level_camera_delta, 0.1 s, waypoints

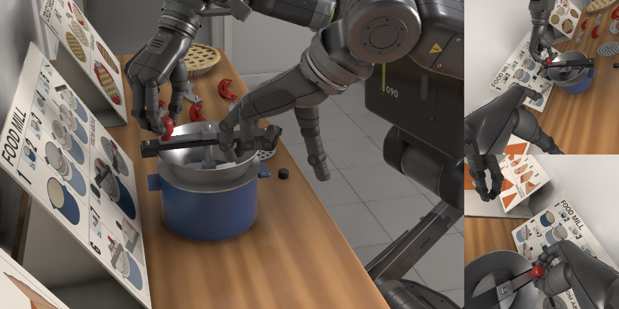R -106 371 770, 1 100 0, -62 0 -78, 17, tips 15 29 124, 24 62 125, 6 61 125, -10 43 56, -22 42 51. L 55 334 584, 0 100 0, 88 0 -47, 96, tips 15 12 123, 23 -102 125, 6 -106 125, -10 -40 66, -21 -40 60. Base. Camera 556, 0 49 87, 100 0 0

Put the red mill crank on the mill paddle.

R500501500500500501487t500500500r500500500l500500500 L504495531500501501481t500485501i500510500m500512500r500500499l500500500 B500500500
